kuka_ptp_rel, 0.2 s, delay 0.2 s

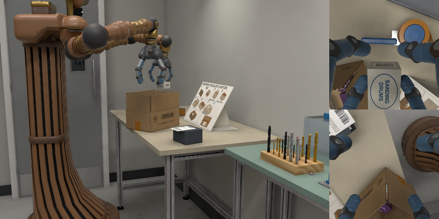R joints 79 95 -73 131 105 -99 -73, 479 -363 328, 0 0 -100, -61 80 0, 132, tips 0 -76 179, 75 0 179, 0 76 179, -75 0 179. L joints 46 103 -92 110 102 -100 -40, 601 243 276, -13 25 -96, 26 94 21, 68, tips 0 42 179, 42 0 179, 3 -46 180, -46 2 180. Torso joints 371. Base. Camera 285 -2208 467, 14 98 -16, 99 -14 0

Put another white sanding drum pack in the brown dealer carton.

R: GRIP(132.3)
L: PTP_REL {A1 -4.82, A2 0.75, A3 0.56, A4 -1.24, A5 2.69, A6 -0.14, A7 6.69}
L: GRIP(53.3)
L: SET_middle({middle_x -0.5, middle_y 1.0, middle_z -0.5})
L: SET_ring({ring_x 1.0, ring_y -0.5, ring_z -0.5})
